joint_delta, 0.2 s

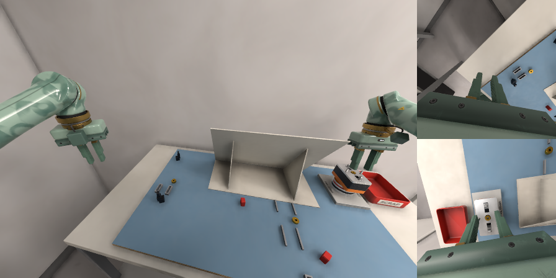R joints 106 63 -91 48 -144 138 126, 472 -603 156, -21 5 -98, 25 97 0, 36. L joints 98 41 -68 76 140 -143 -76, 577 297 209, 0 0 -100, 25 -97 0, 20. Torso joints 286. Base. Head -8 31. Camera 178 -13 495, 85 -12 -52, -14 -99 0

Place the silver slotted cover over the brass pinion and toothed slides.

R509605493714506487436500 L499499500498499500499500 B500500500
